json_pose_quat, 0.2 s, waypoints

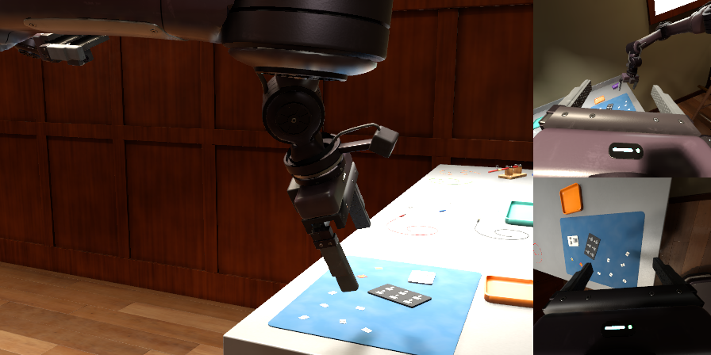R 516 -388 126, 45 -18 -87, -88 -25 -41, 110. L 521 45 400, -10 -99 -8, -92 12 -38, 110. Camera -146 -679 340, 83 53 -17, 54 -84 0
{"right": {"position": [0.516, -0.388, 0.126], "rotation": [0.078, -0.752, 0.609, -0.240], "gripper": 0.110}, "left": {"position": [0.521, 0.045, 0.400], "rotation": [0.406, 0.378, -0.628, 0.546], "gripper": 0.110}}

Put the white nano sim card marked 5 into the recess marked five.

{"right": {"position": [0.544, -0.371, 0.081], "rotation": [0.094, -0.721, 0.653, -0.212]}, "left": {"position": [0.520, 0.045, 0.400], "rotation": [0.406, 0.377, -0.628, 0.546]}}
